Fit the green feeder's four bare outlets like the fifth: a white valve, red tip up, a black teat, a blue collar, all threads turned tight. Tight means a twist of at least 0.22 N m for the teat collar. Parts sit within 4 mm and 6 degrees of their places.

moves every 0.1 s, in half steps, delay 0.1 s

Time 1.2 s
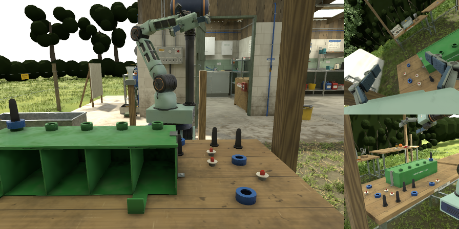C512 R518463494501529404405531509138e450454616

hold
R498502498
R491514491504506499500
R475532481510514499500
R459554469516522498500
R436576465522530497500
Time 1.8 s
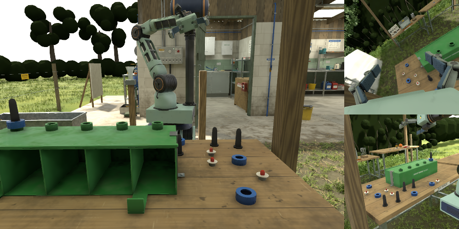C512 R516466492496532405406531514138e452452616

R416596464526540496500
R392612469530548496500e569466476
R374624482532558495500e576466467
R357632502533566493500e576466451
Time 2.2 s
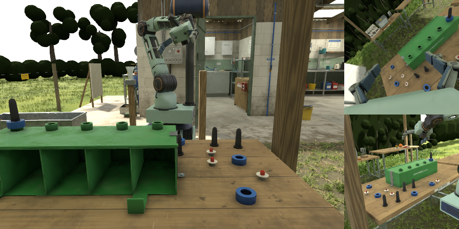C512 R501483485476547415413529540138e463446612

R344638526536572495500e572468437
R337638558536580495500e570470423
R341630588536584497500e562476412
R347620617534588499500
